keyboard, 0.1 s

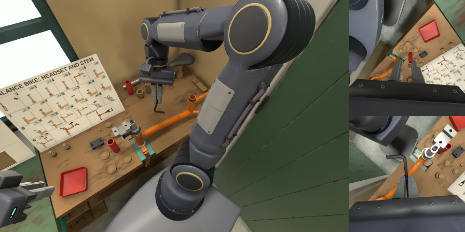R -61 468 379, -5 94 -34, -99 0 15, 6. L -306 417 71, 11 94 32, -94 0 33, 20. Base. Camera 1511, 0 83 55, 100 0 0

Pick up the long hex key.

R> a10 r2 s5 i1 j2 x6 L> d2 r3 w11 k1 q1 l1
